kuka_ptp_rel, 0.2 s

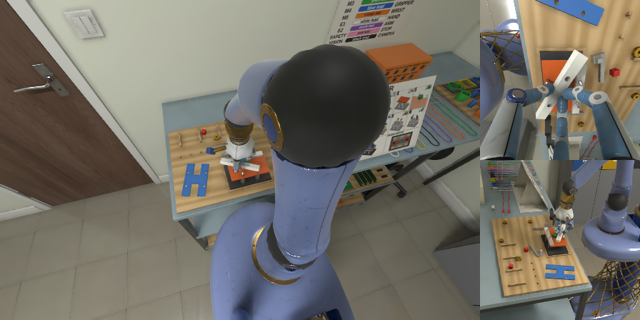R joints -65 6 -59 137 5 36 32, 367 33 137, 8 -3 -100, 87 -49 8, 13, tips 0 -19 146, 8 9 143, -8 10 143. Torso joints 517. Base. Head -15 57. Camera 7 132 728, 52 -14 -84, -27 -96 0

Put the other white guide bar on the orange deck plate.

PTP_REL {A1 3.87, A2 -2.94, A3 0.74, A4 1.83, A5 -1.96, A6 -0.51, A7 -15.97}
GRIP(0.0)
